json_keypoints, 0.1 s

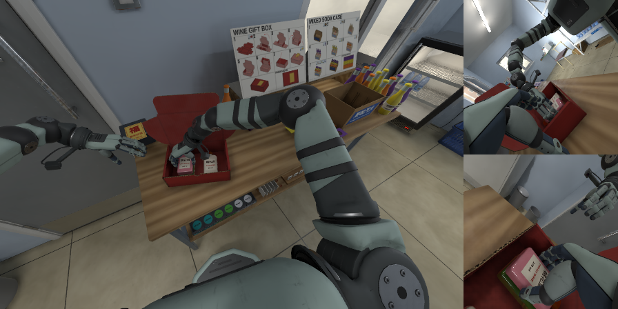R 520 60 855, 0 0 -100, 15 99 0, 52, tips 13 7 105, 18 72 105, 3 72 105, -10 72 103. L 517 216 955, -5 -34 -94, 16 92 -35, 81, tips 13 11 103, 18 -89 104, 3 -90 105, -10 -90 102. Base. Camera 128 -19 1366, 59 -18 -79, -28 -96 0
{"right": {"points": [520.0, 59.4, 975.3, 514.9, 24.1, 855.2, 525.8, 95.3, 855.4], "thumb": [13.2, 7.2, 104.7], "index": [17.8, 71.7, 105.5], "middle": [2.9, 72.0, 105.0], "ring": [-10.2, 72.3, 102.5]}, "left": {"points": [522.6, 256.9, 1067.3, 524.8, 262.2, 937.3, 508.7, 169.2, 972.2], "thumb": [12.6, 10.9, 103.1], "index": [17.8, -89.0, 104.3], "middle": [3.0, -89.7, 105.3], "ring": [-10.4, -90.0, 101.9]}, "base": [0.0, 0.0, 0.000]}

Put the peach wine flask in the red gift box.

{"right": {"points": [519.2, 59.3, 966.4, 515.8, 31.1, 846.2, 524.7, 88.4, 846.5], "thumb": [12.6, 21.7, 103.2], "index": [17.8, 64.2, 105.0], "middle": [2.9, 67.5, 104.5], "ring": [-10.2, 70.8, 102.5]}, "left": {"points": [522.3, 257.0, 1067.4, 524.6, 262.3, 937.5, 508.4, 169.3, 972.3], "thumb": [12.6, 11.1, 103.1], "index": [17.7, -88.7, 104.5], "middle": [3.1, -89.9, 105.2], "ring": [-10.3, -90.3, 101.8]}}
